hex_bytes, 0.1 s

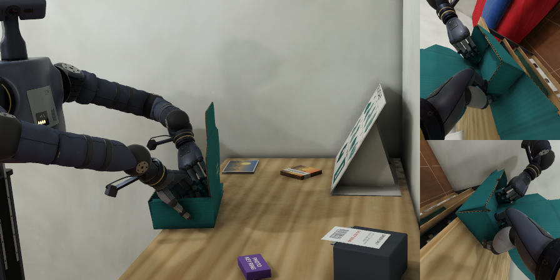R -88 469 1346, 55 83 -1, 7 -3 100, 26, tips 15 27 124, 21 68 125, 4 67 125, -13 68 121, -27 70 109. L -61 477 1560, 41 91 -4, 10 0 100, 0, tips 14 -38 125, 21 -50 126, 4 -52 124, -13 -52 122, -27 -51 109. Base. Camera 510, -1 21 98, 100 6 0

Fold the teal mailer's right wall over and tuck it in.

800800800800800800BEF8008008008008008008008008008008008008008008007FD7FF7FA800800800FFF7F38548148017DE8087FD7E980E7FF7F28037FC7ED7FF800800800
